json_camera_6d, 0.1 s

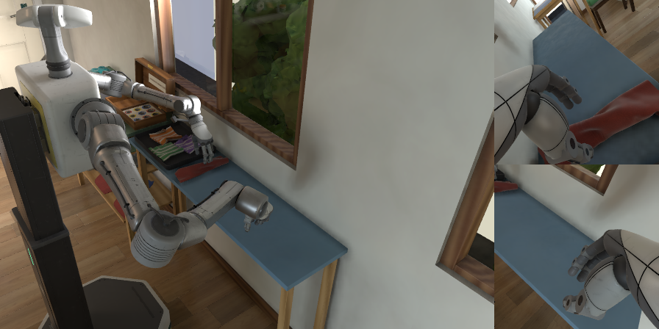R 14 199 1486, -24 71 66, 56 -45 70, 30, tips 15 27 134, 26 74 136, 7 74 135, -11 43 71. L -200 -36 1949, -4 83 56, -62 -46 64, 65, tips 12 -10 134, 26 -91 136, 7 -92 135, -11 -43 71. Base. Camera 1137, 3 -83 -56
{"right": {"position": [0.014, 0.199, 1.486], "rotation": [-0.795, -0.534, 0.288, 0.557, -0.453, 0.696], "gripper": 0.030, "thumb": [0.015, 0.027, 0.134], "index": [0.026, 0.074, 0.136], "middle": [0.007, 0.074, 0.135], "ring": [-0.011, 0.043, 0.071]}, "left": {"position": [-0.200, -0.036, 1.949], "rotation": [-0.785, 0.324, -0.527, -0.618, -0.460, 0.637], "gripper": 0.065, "thumb": [0.012, -0.010, 0.134], "index": [0.026, -0.091, 0.136], "middle": [0.007, -0.092, 0.135], "ring": [-0.011, -0.043, 0.071]}, "base": [0.000, 0.000, 0.000]}

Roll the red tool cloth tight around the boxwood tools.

{"right": {"position": [0.015, 0.199, 1.486], "rotation": [-0.795, -0.535, 0.287, 0.557, -0.453, 0.696], "gripper": 0.030, "thumb": [0.015, 0.027, 0.134], "index": [0.026, 0.074, 0.136], "middle": [0.006, 0.074, 0.136], "ring": [-0.011, 0.043, 0.071]}, "left": {"position": [-0.198, -0.020, 1.957], "rotation": [-0.786, 0.331, -0.523, -0.618, -0.455, 0.642], "gripper": 0.065, "thumb": [0.012, -0.010, 0.134], "index": [0.026, -0.091, 0.136], "middle": [0.007, -0.092, 0.135], "ring": [-0.011, -0.044, 0.071]}, "base": [0.000, 0.000, 0.000]}
